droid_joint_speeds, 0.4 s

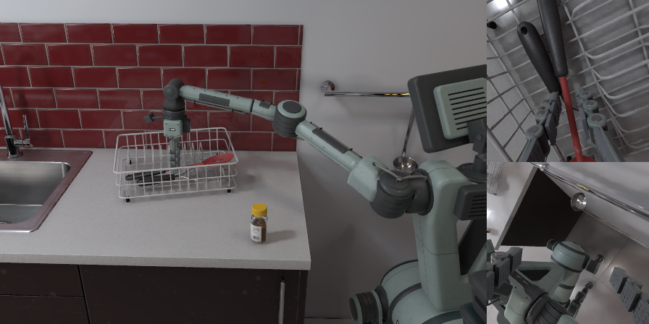R joints 150 66 -90 92 -35 112 -132, 346 -269 358, 14 52 -84, 17 -85 -50, 116. L joints 111 31 85 39 74 97 7, 469 737 74, 1 5 -100, 98 -18 0, 23. Torso joints 294. Camera -880 730 765, 88 -13 -45, -15 -99 0

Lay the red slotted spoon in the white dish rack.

[0.00, 0.00, 0.00, 0.00, 0.00, 0.00, 0.00, 0.00, 0.09, 0.02, -0.06, -0.08, -0.03, 0.08, 0.04, 0.81, 0.000]
